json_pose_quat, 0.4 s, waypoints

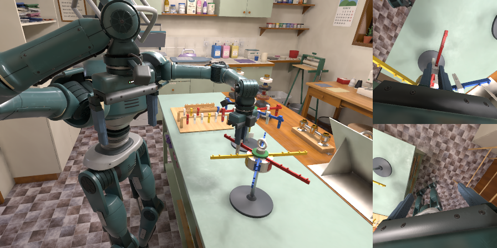R 330 -344 1291, -1 0 -100, -35 -94 0, 110. L 505 94 1077, 0 0 -100, 50 86 0, 16. Base. Camera 602 -693 1511, -34 83 -44, 92 39 3
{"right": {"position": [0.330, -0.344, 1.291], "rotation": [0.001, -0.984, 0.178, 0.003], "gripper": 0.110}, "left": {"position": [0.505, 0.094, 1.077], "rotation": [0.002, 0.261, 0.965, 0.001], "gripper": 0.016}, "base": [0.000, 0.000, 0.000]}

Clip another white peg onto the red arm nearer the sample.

{"right": {"position": [0.331, -0.344, 1.290], "rotation": [0.000, -0.984, 0.178, 0.003]}, "left": {"position": [0.506, 0.094, 1.066], "rotation": [0.000, 0.261, 0.965, 0.001], "gripper": 0.000}}
